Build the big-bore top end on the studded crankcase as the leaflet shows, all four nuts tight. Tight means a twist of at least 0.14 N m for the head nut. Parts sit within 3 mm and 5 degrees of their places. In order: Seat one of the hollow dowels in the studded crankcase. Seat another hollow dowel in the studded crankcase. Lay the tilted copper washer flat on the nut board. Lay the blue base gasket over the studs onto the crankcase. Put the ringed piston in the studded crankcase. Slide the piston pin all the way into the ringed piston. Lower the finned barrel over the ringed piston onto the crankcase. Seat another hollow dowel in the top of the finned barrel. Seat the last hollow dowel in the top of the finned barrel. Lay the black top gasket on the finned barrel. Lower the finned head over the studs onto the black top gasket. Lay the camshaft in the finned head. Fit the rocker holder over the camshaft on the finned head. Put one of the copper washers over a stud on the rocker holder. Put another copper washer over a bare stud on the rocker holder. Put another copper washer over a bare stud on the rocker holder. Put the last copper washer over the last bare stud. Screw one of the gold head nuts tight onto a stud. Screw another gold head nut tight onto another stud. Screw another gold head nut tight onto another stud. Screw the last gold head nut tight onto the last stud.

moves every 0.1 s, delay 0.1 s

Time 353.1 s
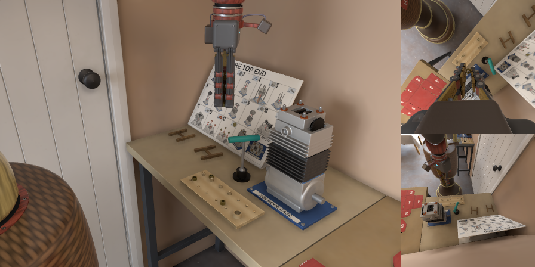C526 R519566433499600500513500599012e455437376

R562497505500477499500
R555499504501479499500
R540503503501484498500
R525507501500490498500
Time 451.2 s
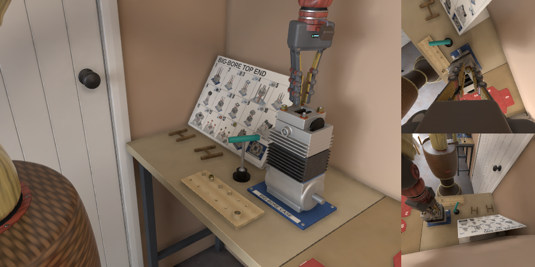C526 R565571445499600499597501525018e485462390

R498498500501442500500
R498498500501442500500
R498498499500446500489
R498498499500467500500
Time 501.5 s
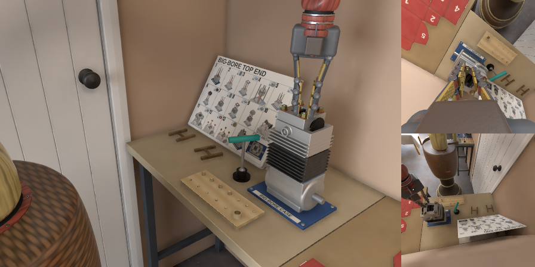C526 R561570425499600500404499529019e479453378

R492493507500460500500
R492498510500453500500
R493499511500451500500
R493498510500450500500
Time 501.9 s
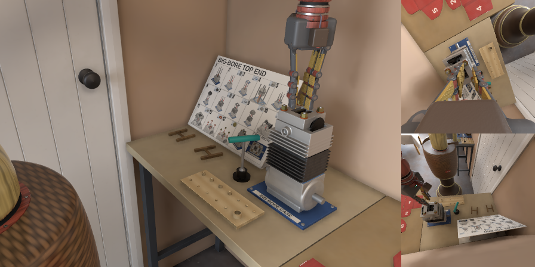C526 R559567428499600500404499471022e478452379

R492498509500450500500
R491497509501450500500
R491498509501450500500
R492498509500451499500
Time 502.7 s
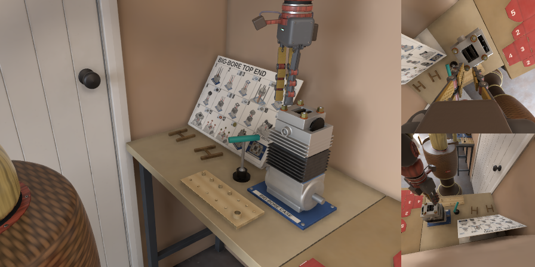C526 R553567436500600500514500401022e475451382

R498512501500494500485
R498509500
hold
hold
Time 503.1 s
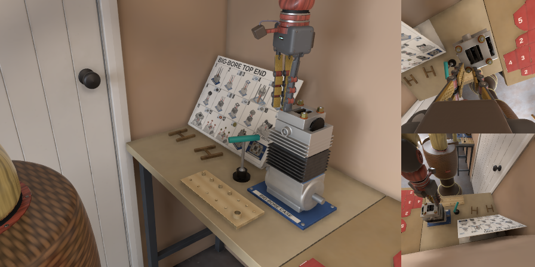C526 R553572436500600500524500403022e476453384

R499497499
hold
hold
hold
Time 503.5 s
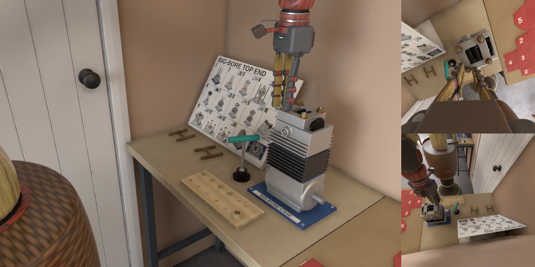C526 R553571436500600500524500403022e476453384

hold
hold
hold
hold
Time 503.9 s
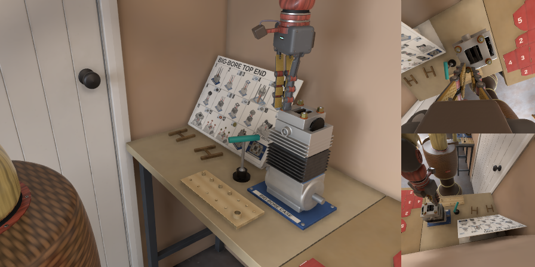C526 R553571436500600500524500403012e476453384

hold
hold
R498497500500504500500
R498497500500524500500
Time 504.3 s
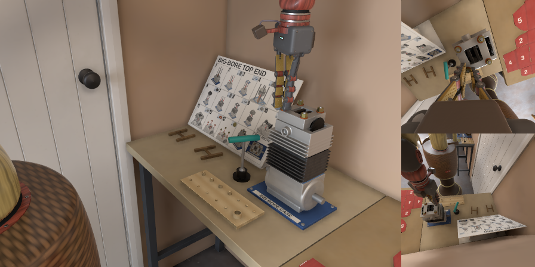C526 R553571436500600500524500403011e476453384

R498497500500547500500
R499497501501557500500
R500497500501559500500
R500497500501559500500
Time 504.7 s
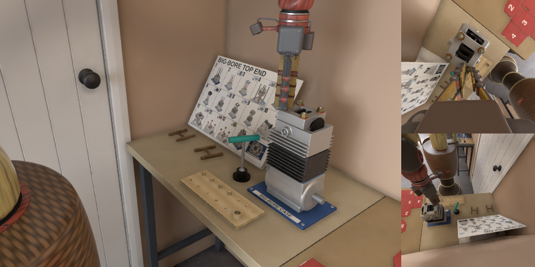C526 R552572436499600500458499409012e476453384

R500497499500554500500
R499497498500535499500
hold
R498497500500502500500
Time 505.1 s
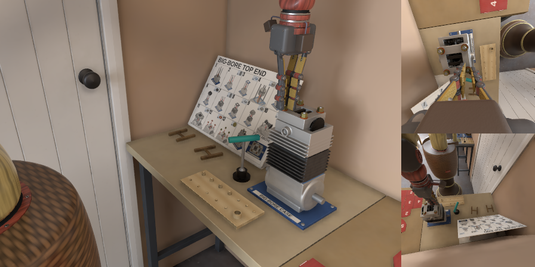C526 R553572436500600500412500452012e475453383

hold
hold
R498497500500523500500
R498497500500542500500
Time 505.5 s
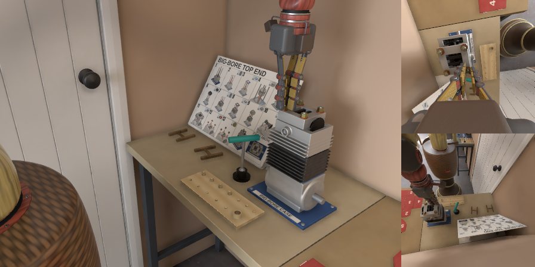C526 R553572436500600500410499456012e476453384

R498497500500531500500
R498498500500512500500
hold
hold
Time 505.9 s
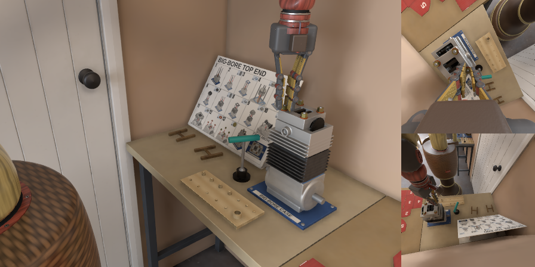C526 R553571436500600500400500491012e476453384

R498498500500523500500
R498498500500543500500
R498498500500532500500
R498498500500512500500
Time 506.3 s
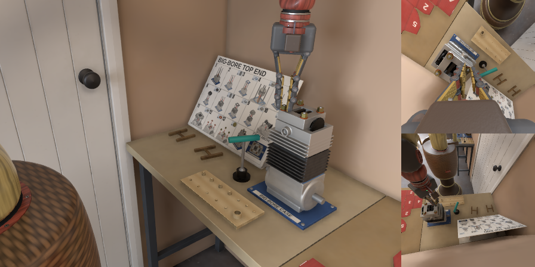C526 R553571436499600499404500528012e476453384

hold
hold
R498498499500501500510
hold
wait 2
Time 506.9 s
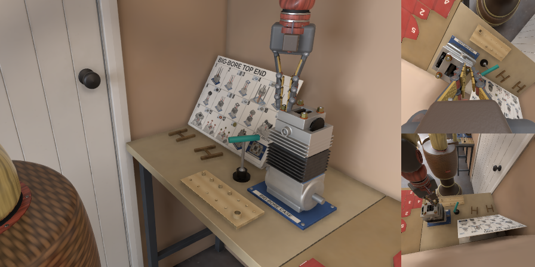C526 R553571437499600500405500532012e476453384

hold
R498498499
R499497499500499500500
R500490500500496500500
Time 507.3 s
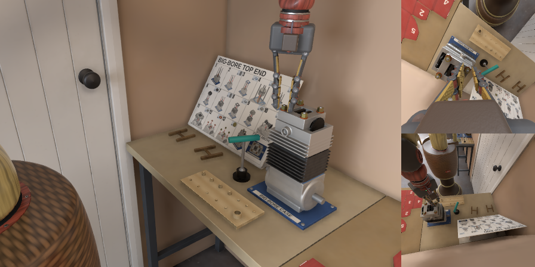C526 R553571436499600500405499532021e476453384

R502484500500491499500
R507487498500475499500
R512494497500459500500
R516499496500451500500
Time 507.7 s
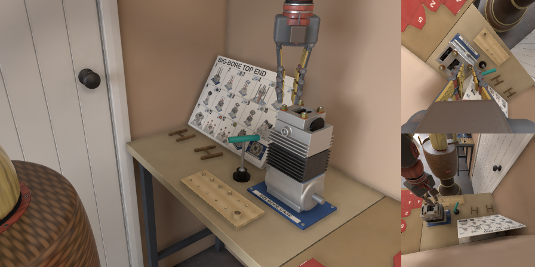C526 R555567436500600500400500505021e475452383

R517499496500449500500
R515498496500449500500
R515498497500449500500
R514498497500448500500
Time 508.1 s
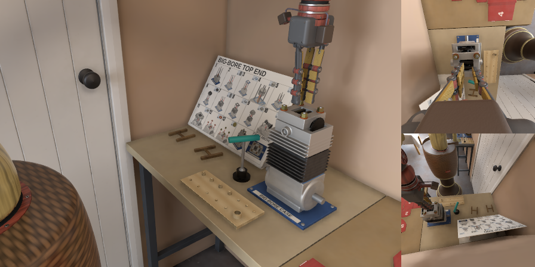C526 R564567435499600500431499428021e481456383

R515498497500448499500
R515498497500449499500
R514499496500451500500
R512499497500457500500
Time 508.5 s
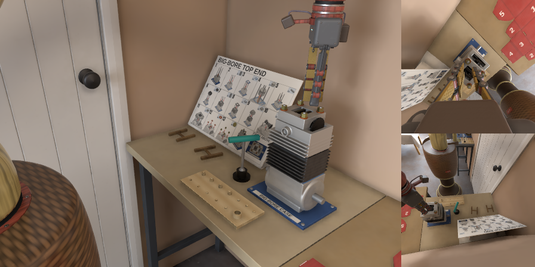C526 R570567433500600500492500400021e485459383

R509500498500466500500
R504506499500481499500
R500512499500494499485
R498509499
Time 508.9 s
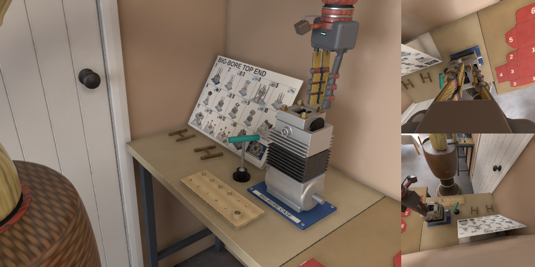C526 R574571433499600500532500405021e488463384

hold
hold
hold
R498498500
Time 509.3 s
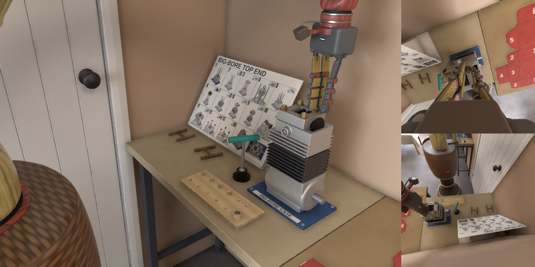C526 R574571432500600500532500405013e488463384

hold
hold
hold
hold
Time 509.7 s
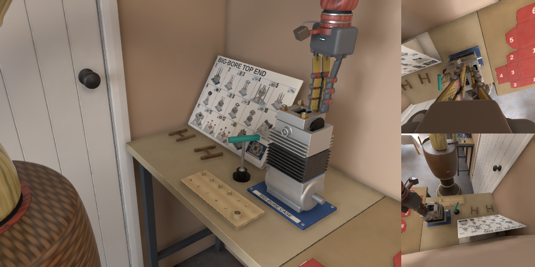C526 R574571432500600500532500405012e488463384

R498498501500504500500
R498498501500524500500
R498498501501546500500
R497498501501556500500
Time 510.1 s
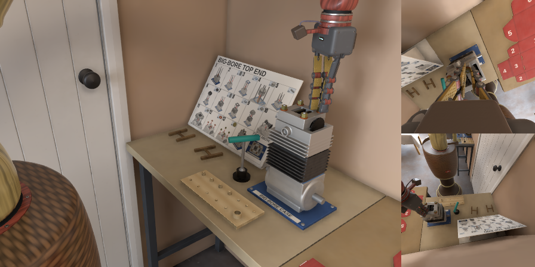C526 R574571433500600499508499400012e489463384

R497498500501559500500
R498498500500559500500
R498498500500555500500
R499498500500534500500
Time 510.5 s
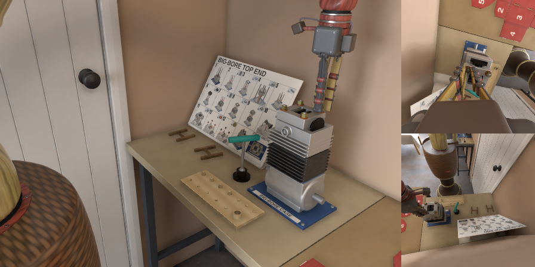C526 R574571433500600499430499428013e488463384

R499498499501513500500
hold
hold
R499497498500500500510
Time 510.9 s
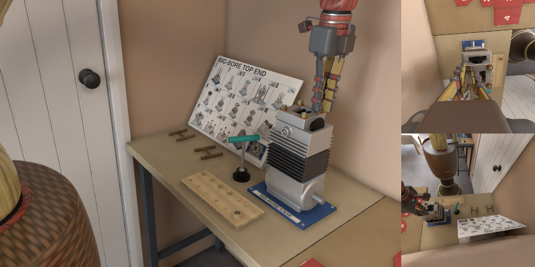C526 R574572433499600500417499445012e489463384

R499497498500500499508
hold
hold
hold
hold
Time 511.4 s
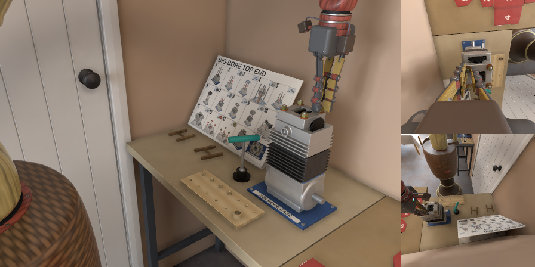C526 R574572433500600500417500445014e488462384

R500496499499499500500
R500490500499497500500
R499484501500493499500
R494486507500479499500
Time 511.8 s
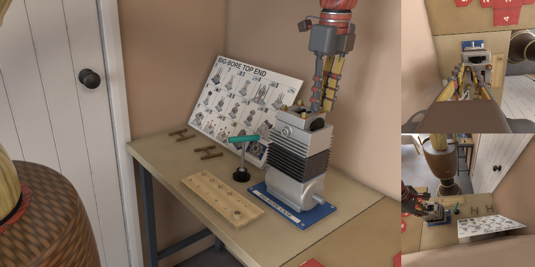C526 R574569433499600500418499442021e488461384

R489493512500464500500
R487498516500457500500
R487499516500455500500
R487499515500454500500
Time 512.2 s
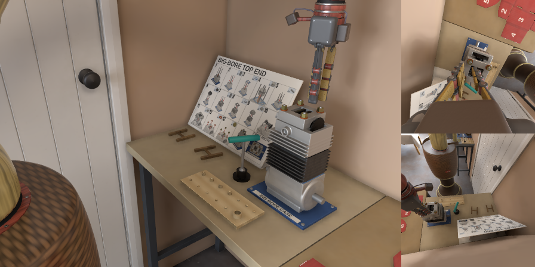C526 R571567438500600500451500413021e486461386

R488498513500456500500
R490499511500464500500
R492501508500474500500
R495507505500486500500
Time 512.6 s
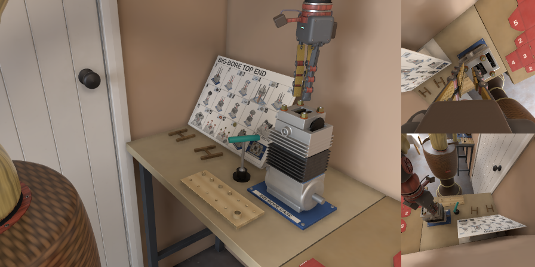C526 R566567444500600500517500402021e484461389

R498511502500496500486
R499508500
hold
hold
